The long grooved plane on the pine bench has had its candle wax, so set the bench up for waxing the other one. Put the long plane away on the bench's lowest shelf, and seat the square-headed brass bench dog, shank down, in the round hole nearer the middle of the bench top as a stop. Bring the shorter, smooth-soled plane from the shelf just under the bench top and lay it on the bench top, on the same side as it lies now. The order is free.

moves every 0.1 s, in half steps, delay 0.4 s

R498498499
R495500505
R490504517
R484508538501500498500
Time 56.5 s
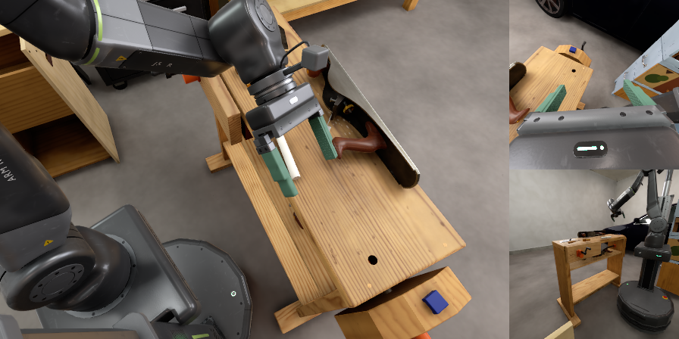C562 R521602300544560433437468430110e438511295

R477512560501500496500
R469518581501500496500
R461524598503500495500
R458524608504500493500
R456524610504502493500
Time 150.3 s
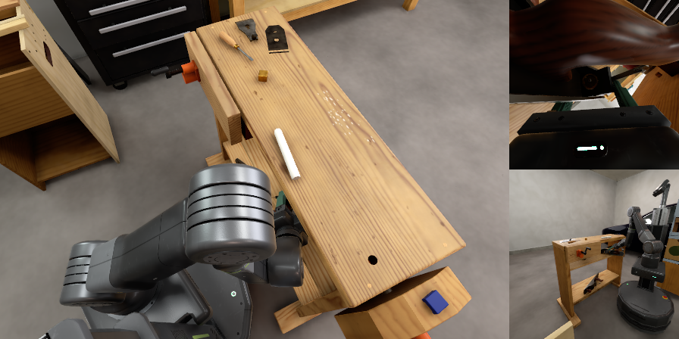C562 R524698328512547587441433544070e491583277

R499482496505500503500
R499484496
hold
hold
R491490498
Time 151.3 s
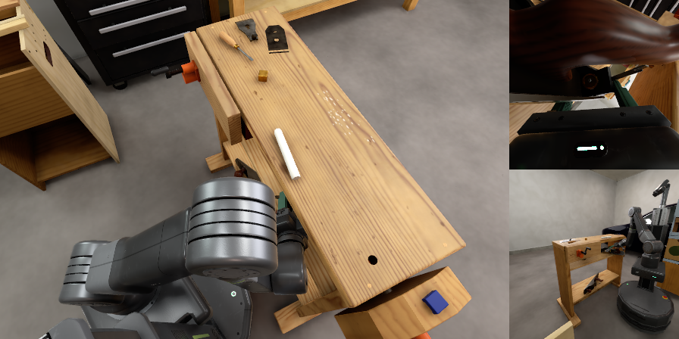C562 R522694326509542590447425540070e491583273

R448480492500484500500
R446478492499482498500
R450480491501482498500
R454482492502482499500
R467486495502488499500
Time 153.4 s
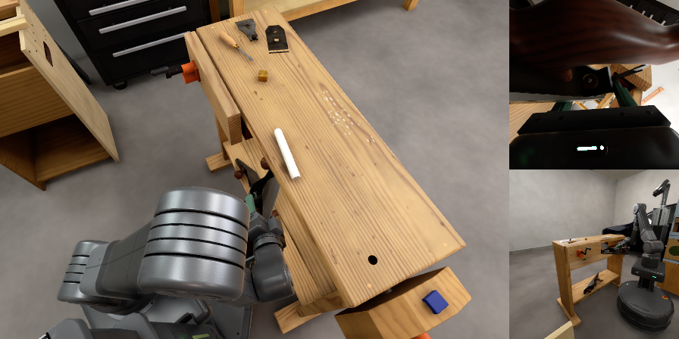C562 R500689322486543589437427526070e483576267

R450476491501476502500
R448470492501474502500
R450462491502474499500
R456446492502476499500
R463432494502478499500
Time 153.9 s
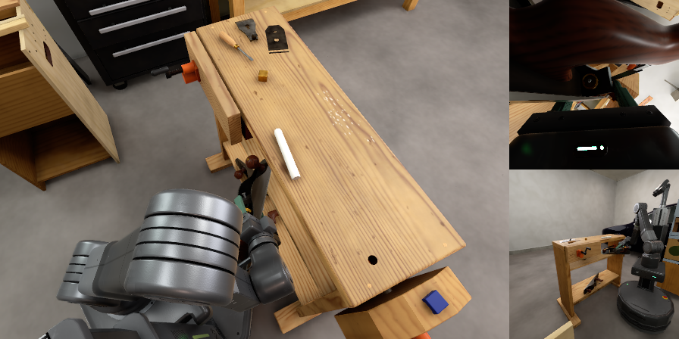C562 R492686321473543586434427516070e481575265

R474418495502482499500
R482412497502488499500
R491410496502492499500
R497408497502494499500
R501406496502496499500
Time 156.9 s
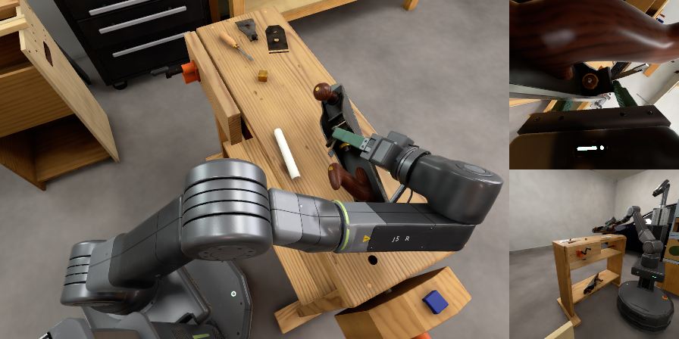C562 R548629336447546571428431491070e489582278

R506526500
R501522498501500498500
R499516498
R498508499
R498500499501500498500
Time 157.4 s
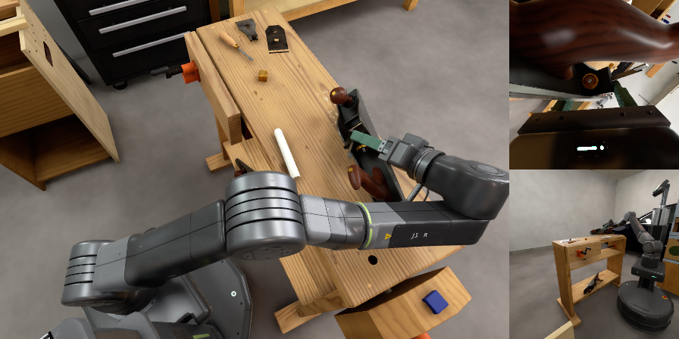C562 R558637340447547571426433489070e500594280

R496498499503500495500
R493500498504500491500
R491500496502500485500
R489500497503500481500
R489502497504500476500
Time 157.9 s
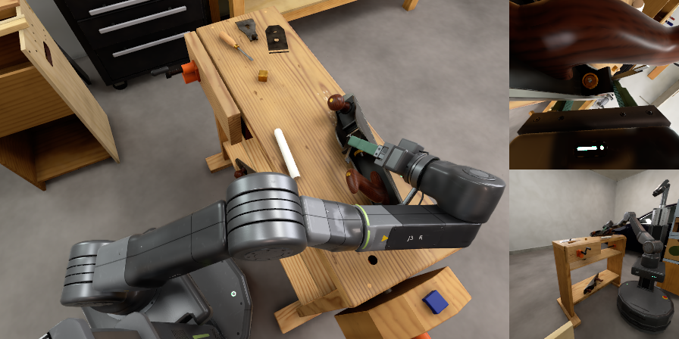C562 R558641340449548571424435489070e501594280

R487502497503500474500
R487504497501502475500
R487504497501502475500
R489504497501502475500
R489504497499502473500
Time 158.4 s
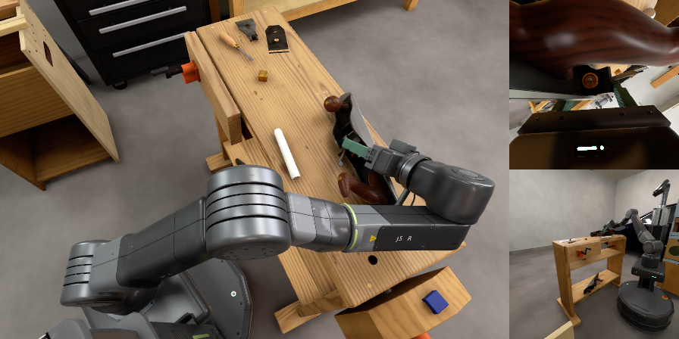C562 R556642339458553573414450487070e495588279

R489504497499502473500
R489506497501504475500
R489506499502504477500
R491504498500504479500
R493504498500504484500
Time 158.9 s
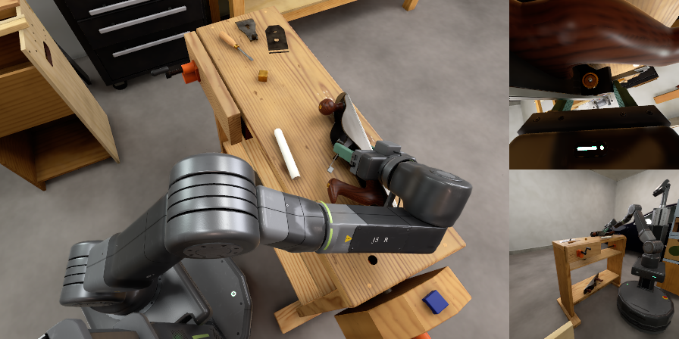C562 R553643339472559575405474485070e486579278

R494502500499504488500
R496500499498504494500
hold
hold
R499506502496504499526
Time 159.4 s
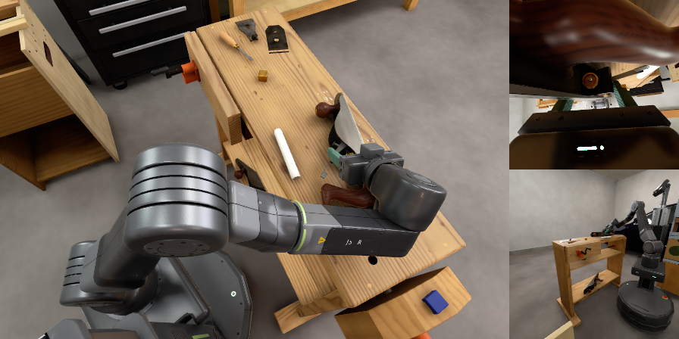C562 R551644338485561577401495484070e478573277

hold
hold
R499504502498504501500
hold
hold
hold
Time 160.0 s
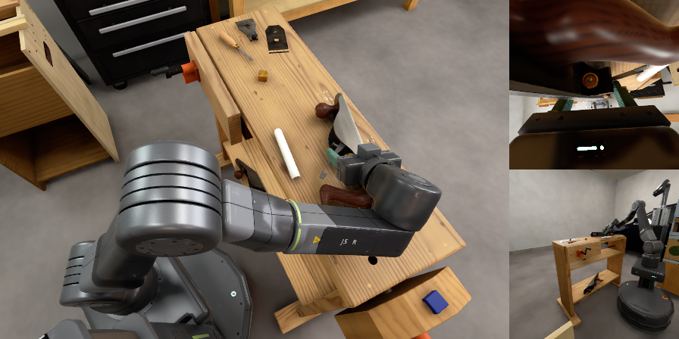C562 R550645338486562577401498484070e477571277

hold
hold
R498488499
R497474497
R493456491
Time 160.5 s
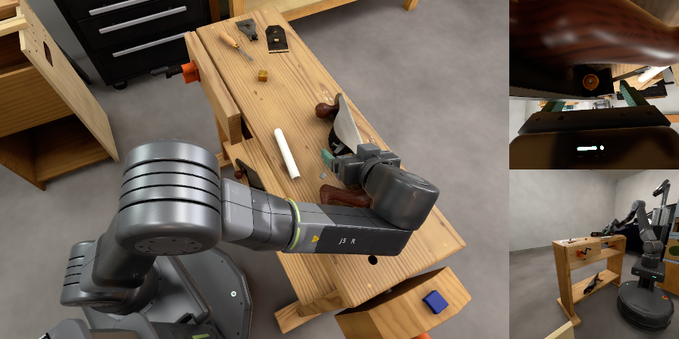C562 R550645339488563577401498486096e476571277

R486444485
R463440479
R440444473
R422448468
R416452468
R419458471
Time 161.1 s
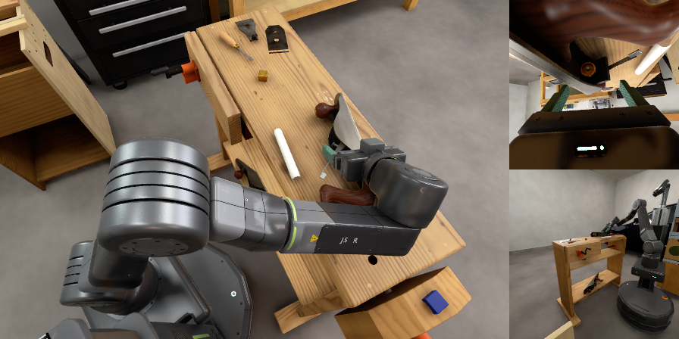C562 R549637337488563577401498486096e472569276

R428464474
R449474481
R468484488
R484492496
hold
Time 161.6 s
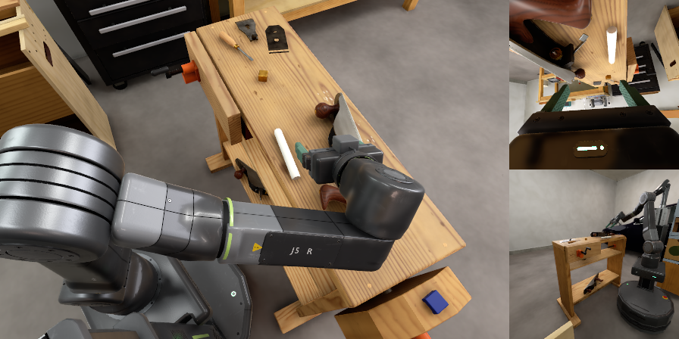C562 R531624329488563577401498486096e452559273

hold
hold
hold
hold
hold
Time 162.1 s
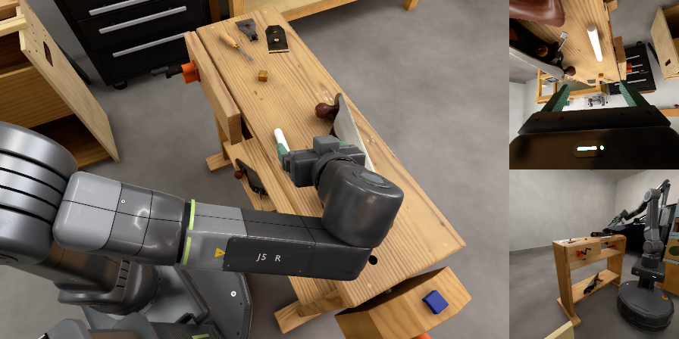C562 R523620326488563577401498486096e444556272

hold
hold
hold
hold
hold
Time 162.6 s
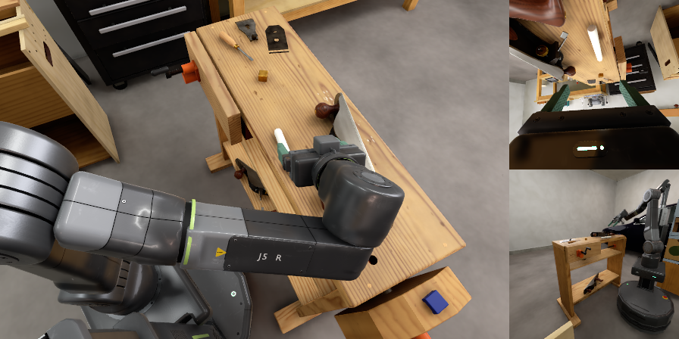C562 R523620326488563577401498486096e444556272

hold
hold
hold
hold
hold
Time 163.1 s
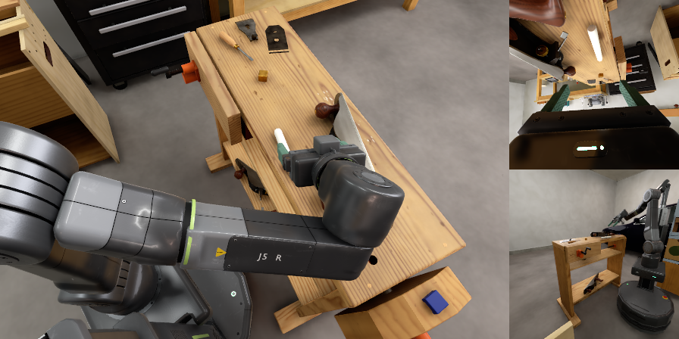C562 R523620326488563577401498486096e444556272

done
